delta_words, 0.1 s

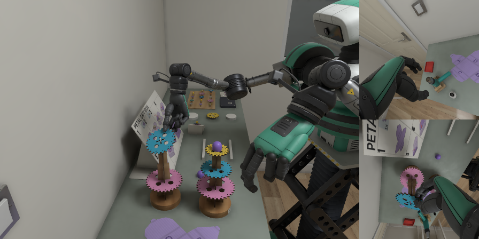R -62 456 842, -39 51 -77, 31 86 41, 0, tips 15 40 123, 22 55 124, 6 55 124, -10 43 56, -22 42 51. L 161 344 427, -1 100 1, 88 0 48, 59, tips 15 -10 124, 24 -84 126, 6 -84 126, -10 -40 66, -21 -39 60. Base. Camera 751, -1 44 90, 100 3 0

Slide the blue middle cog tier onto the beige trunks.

R right 3 away 4 tipaway 0t500512496i499494498m500496498r500499500l500500500 L right 0 close 1t500500500i500500500m500500500r500500500l500500499 B500500500
